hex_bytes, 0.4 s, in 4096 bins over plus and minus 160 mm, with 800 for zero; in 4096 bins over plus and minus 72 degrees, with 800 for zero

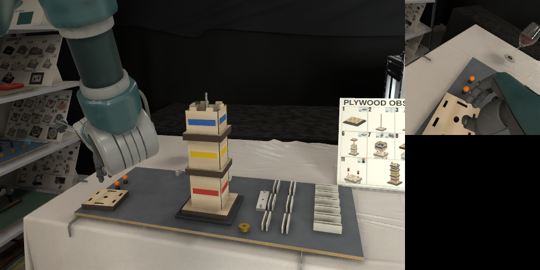R -315 391 925, -21 97 11, 24 -6 97, 20, tips 15 29 125, 24 65 126, 6 64 126, -10 40 66, -21 39 60. Base. Camera 498, -1 29 96, 100 5 0

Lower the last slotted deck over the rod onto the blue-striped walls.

7957DC9C6800800800C9B800800800800800800800800800800800800800800800800800800
